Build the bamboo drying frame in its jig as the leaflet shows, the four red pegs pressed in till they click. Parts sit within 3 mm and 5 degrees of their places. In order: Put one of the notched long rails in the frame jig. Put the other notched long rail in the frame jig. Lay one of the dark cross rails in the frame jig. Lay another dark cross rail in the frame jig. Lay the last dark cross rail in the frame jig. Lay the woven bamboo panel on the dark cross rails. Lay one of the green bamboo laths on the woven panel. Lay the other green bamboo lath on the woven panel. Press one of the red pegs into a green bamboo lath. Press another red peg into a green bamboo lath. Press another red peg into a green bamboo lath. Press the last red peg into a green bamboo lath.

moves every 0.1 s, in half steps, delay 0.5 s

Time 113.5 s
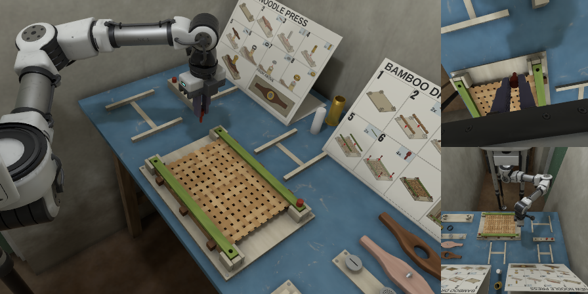C545 R492657433499600501579500561014e403611428

R526500386e570482495
R526500386e578486493
R524500385e586498491
R525500383
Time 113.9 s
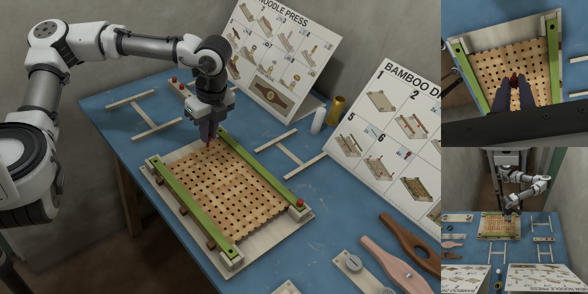C545 R498657406499600501579500561014e411608428

R524502385
R525506387
R524514392e593482462
R521524404e583486463
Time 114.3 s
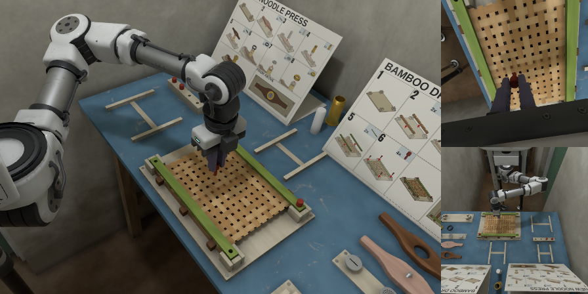C545 R503657386499600501579500562014e425604427

R516532423
R511530450
R506524475
R501512491
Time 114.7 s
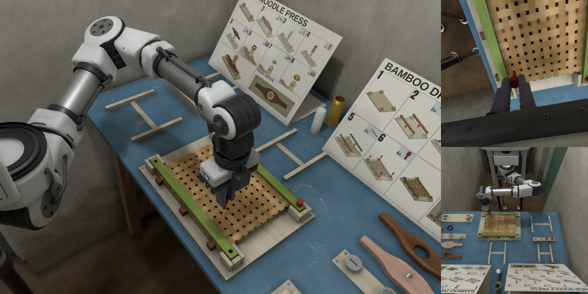C545 R509657360499600501579500561014e445603423

hold
hold
hold
hold
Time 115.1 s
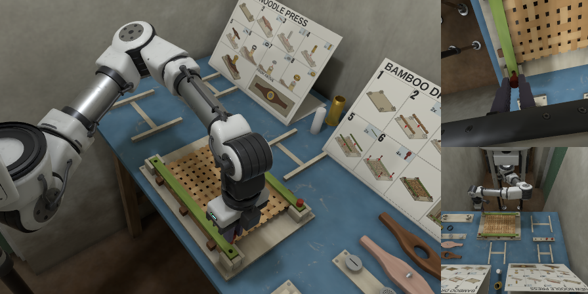C545 R512663343499600501579500561014e460601416

R502504501
R502508501
R500512500
R498512499
R500512500
R500510500
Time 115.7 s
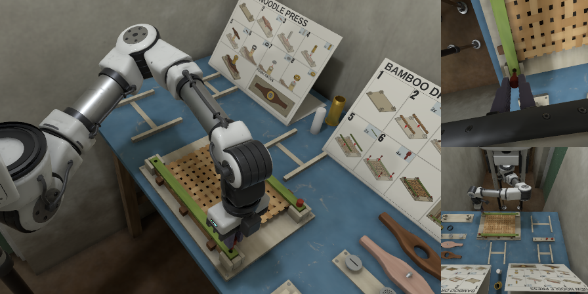C545 R512664342499600501579500561014e461602416

R500510500
R500512500
R500512500
R500512500
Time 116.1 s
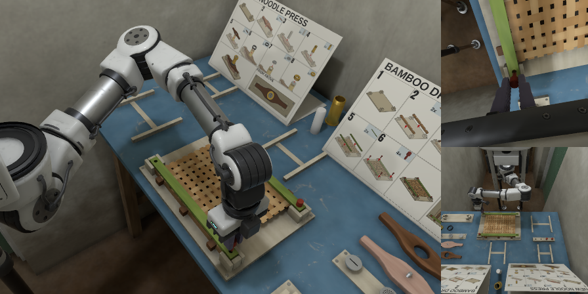C545 R513666342499600501579500561014e461603416

R500512500
R500514500
R500516500
R500514500e501500498
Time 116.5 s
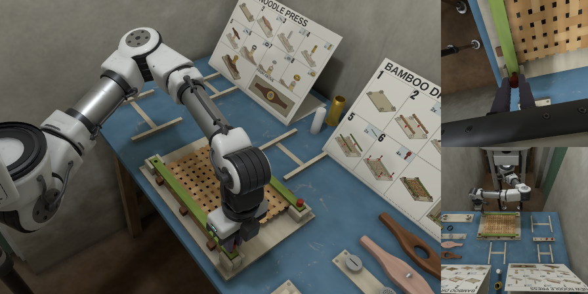C545 R513669342499600501579500561014e461605417

R500514500
R500516500
R500520500
R500522500
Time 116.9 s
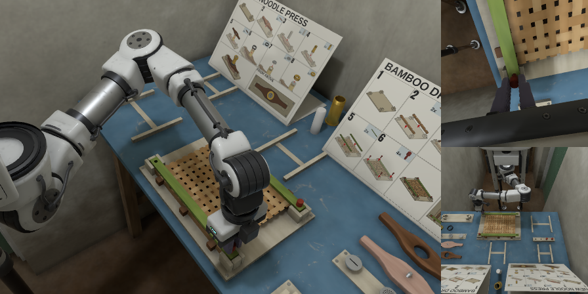C545 R512671342499600501579500561014e462606417

R500520500
R500516500
hold
hold
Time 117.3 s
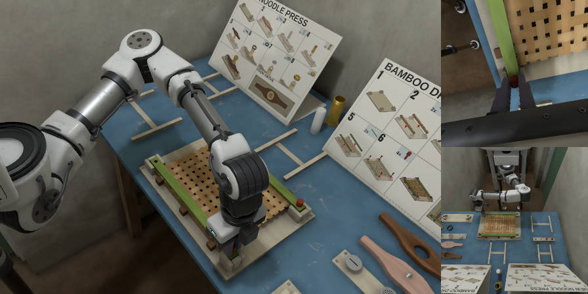C545 R512672342500600501579500561014e462605417

R500506500
R500502500500500500518
hold
R500500500
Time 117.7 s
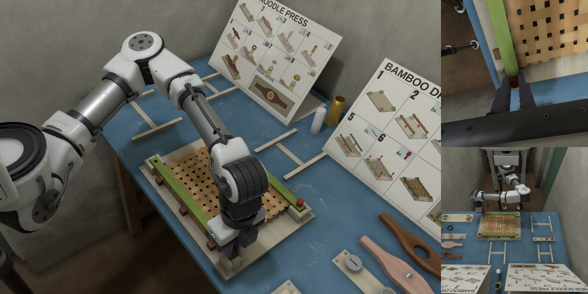C545 R512674342500600501579500561014e462607417

hold
hold
hold
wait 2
R500492500
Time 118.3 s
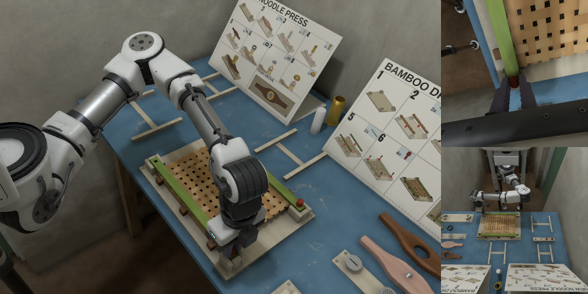C545 R512674342499600501579500561024e462607417

R499482502
R499466509
R494456520e474478507
R490452541e453478517
R482456565e433486526
R477468588e414498535
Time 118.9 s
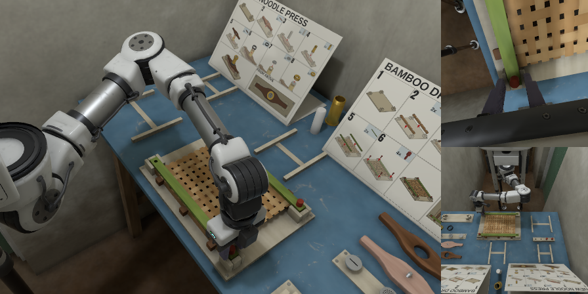C545 R512674342500600501579500561032e462606417

R475482603
R472494610
R473498613e404522527
R472500615e403520521
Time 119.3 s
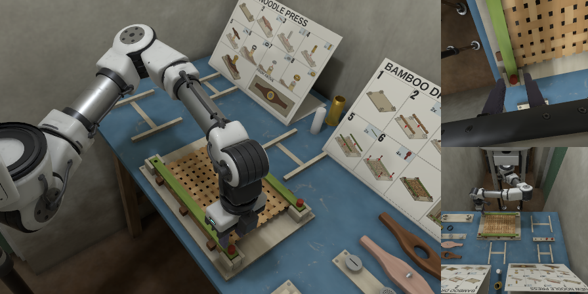C545 R511666347500600501579500561032e457603418

R472500615e408518514
R472500615e414518509
R473500613e421516504
R472500615e428518501
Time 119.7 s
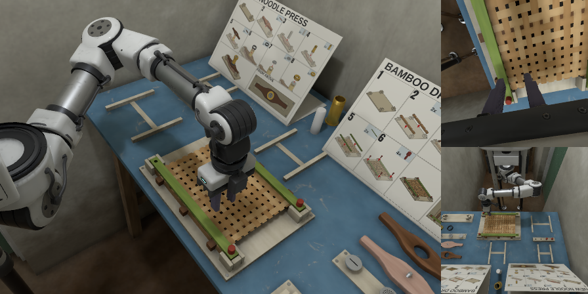C545 R506661366500600501579500561032e438605425

R472502615e437514498
R473502613e447516497
R473500613e453512496
R473498613e460512496
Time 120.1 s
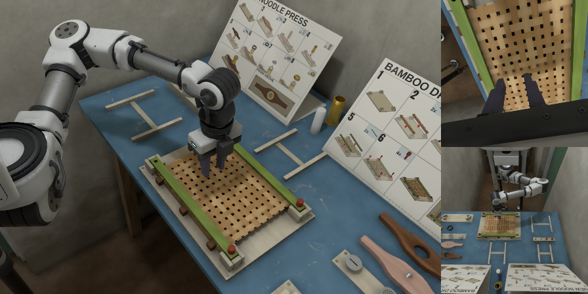C545 R500661389499600500579500561032e419609429

R472500615e467508496
R472500615e476508497
R472500615e485506497
R473500613e491508499
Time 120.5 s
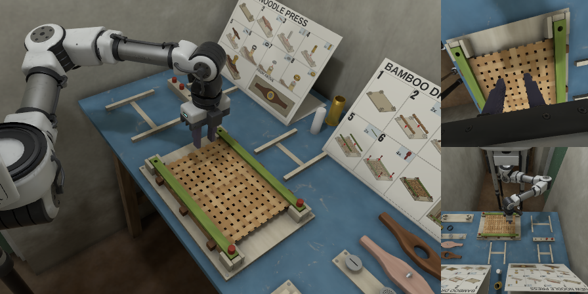C545 R494661412499600500579501561032e406612428

R473500613e496506500
R472500615e506500502
R472502615e512502503
R474510611e518508505
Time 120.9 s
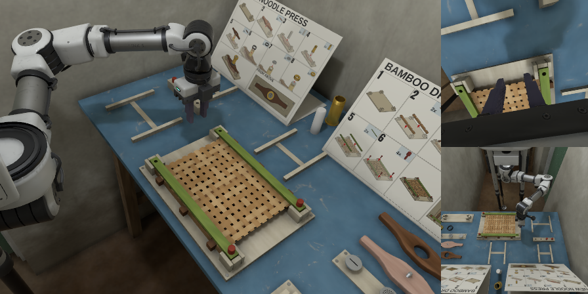C545 R489661433499600500579501561032e399615428

R474518607e526510507
R477528599e529512507
R480530587
R487528565
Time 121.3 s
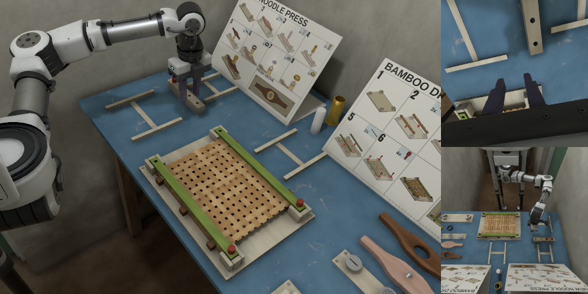C545 R482661459499600500579501561032e398616428

R495520542
R499510521
hold
hold
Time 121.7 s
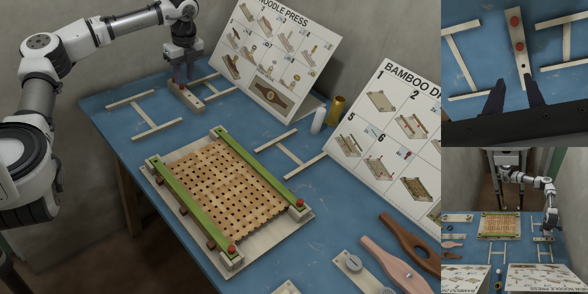C545 R476664480499600500579501561032e403617429

R501500498
hold
R500504500
R501508498
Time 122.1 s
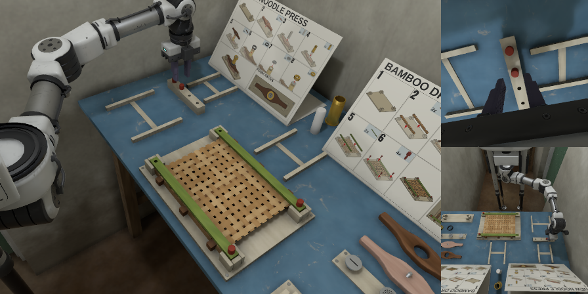C545 R474668490499600500579501561032e407620430

R501516498
R501526498
R500532500
R500534500
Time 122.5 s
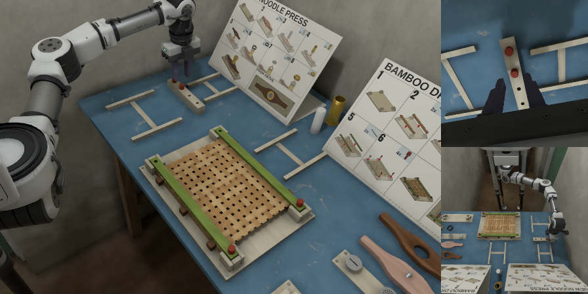C545 R474668490499600501579501561032e407620430

R500530500e497510501
R500522500
R500512500
hold
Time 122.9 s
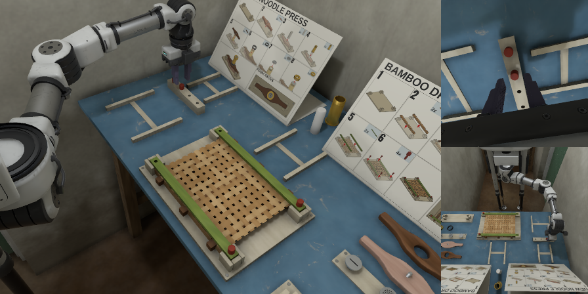C545 R474672490498600501579501561032e407622430

hold
R500498500500500500468
hold
hold
